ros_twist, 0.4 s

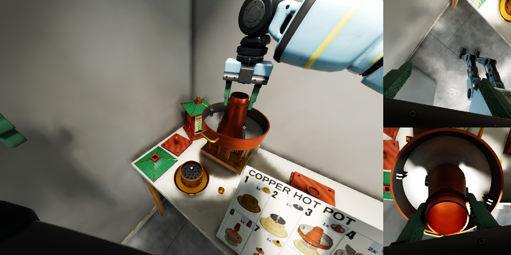R 531 -53 424, 1 1 -100, -15 -99 -1, 62. L 241 399 466, 0 0 -100, 0 -100 0, 110. Base. Camera 148 17 612, 77 16 -62, 20 -98 0

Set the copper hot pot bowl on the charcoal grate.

right_twist: {linear: {x: -0.046, y: 0.194, z: -0.119}, angular: {x: 0.00, y: 0.00, z: 0.31}}
right_gripper: {position: 0.052}
left_twist: {linear: {x: 0.000, y: 0.000, z: 0.000}, angular: {x: 0.00, y: 0.00, z: 0.00}}
left_gripper: {position: 0.110}
cmd_vel: {linear: {x: 0.000, y: 0.000}, angular: {z: 0.000}}
